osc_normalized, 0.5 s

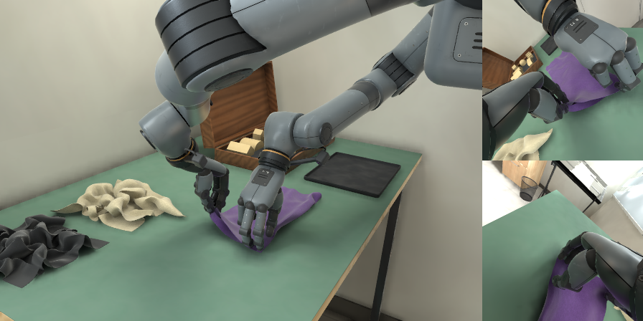R 369 95 801, -1 0 -100, 3 100 0, 36, tips 16 20 124, 26 73 125, 6 73 125, -13 40 67. L 495 95 828, -2 -2 -100, 15 99 -2, 0, tips 18 -44 121, 24 -58 125, 6 -46 121, -14 -43 56. Base. Camera 42 745 1224, 48 -81 -34, -85 -52 4

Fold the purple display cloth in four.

[-0.003, -0.003, -0.035, 0.000, 0.000, 0.000, 0.24, 0.000, 0.000, 0.000, 0.000, 0.000, 0.000, 0.000, 0.000, 0.000, 0.000, 0.000, 0.000, 0.000, 0.000, 0.000, 0.000, 0.000, 0.000, 1.00, 0.000, 0.000, 0.000, 0.000, 0.000, 0.000, 0.000, 0.000, 0.000, 0.000, 0.000, 0.000, 0.000, 0.000, 0.000]
